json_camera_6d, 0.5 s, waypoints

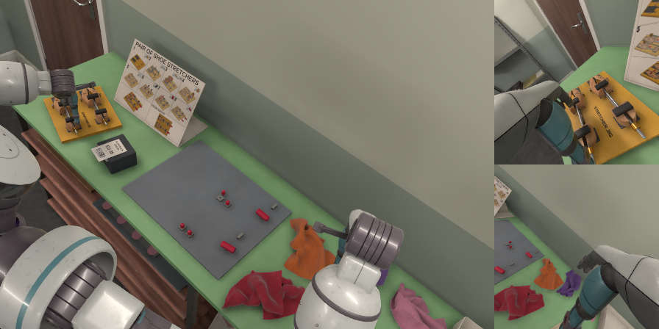R 236 205 1000, -13 66 74, 46 -62 63, 119, tips 21 -14 152, 30 130 154, 6 130 155. L -712 -223 1691, -11 66 74, 53 67 -52, 82, tips 22 11 153, 22 -128 153, 9 -54 93. Base. Camera 1303, 13 -66 -74
{"right": {"position": [0.236, 0.205, 1.000], "rotation": [-0.879, -0.419, 0.226, 0.459, -0.622, 0.635], "gripper": 0.119, "thumb": [0.021, -0.014, 0.152], "index": [0.030, 0.130, 0.154], "middle": [0.006, 0.130, 0.155]}, "left": {"position": [-0.712, -0.223, 1.691], "rotation": [0.842, -0.334, 0.423, 0.527, 0.674, -0.518], "gripper": 0.082, "thumb": [0.022, 0.011, 0.153], "index": [0.022, -0.128, 0.153], "middle": [0.009, -0.054, 0.093]}, "base": [0.000, 0.000, 0.000]}

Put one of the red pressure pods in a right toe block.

{"right": {"position": [0.236, 0.205, 1.000], "rotation": [-0.879, -0.419, 0.226, 0.459, -0.622, 0.634], "gripper": 0.119, "thumb": [0.021, -0.014, 0.152], "index": [0.030, 0.130, 0.154], "middle": [0.006, 0.130, 0.155]}, "left": {"position": [-0.655, -0.217, 1.655], "rotation": [0.900, -0.223, 0.374, 0.413, 0.712, -0.568], "gripper": 0.052, "thumb": [0.022, -0.011, 0.153], "index": [0.022, -0.107, 0.155], "middle": [0.008, -0.054, 0.094]}, "base": [0.000, 0.000, 0.000]}
